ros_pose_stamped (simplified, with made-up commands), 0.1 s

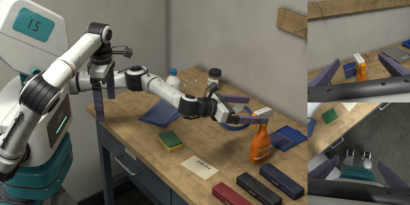R 304 25 1184, 0 0 -100, 0 -100 0, 128. L 794 179 1113, 87 43 -26, 44 -90 0, 128. Camera 692 -1199 1981, -16 84 -53, 99 17 -2
right_pose: {position: {x: 0.3036, y: 0.0250, z: 1.1839}, orientation: {x: -1.000, y: 0.000, z: 0.000, w: 0.001}}
right_gripper: {position: 0.1280}
left_pose: {position: {x: 0.7945, y: 0.1785, z: 1.1132}, orientation: {x: -0.771, y: -0.182, z: -0.594, w: 0.138}}
left_gripper: {position: 0.1280}

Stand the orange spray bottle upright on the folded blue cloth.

right_pose: {position: {x: 0.3039, y: 0.0248, z: 1.1836}, orientation: {x: -1.000, y: 0.000, z: 0.000, w: 0.000}}
left_pose: {position: {x: 0.8033, y: 0.1854, z: 1.0683}, orientation: {x: -0.772, y: -0.182, z: -0.593, w: 0.138}}
left_gripper: {position: 0.0880}
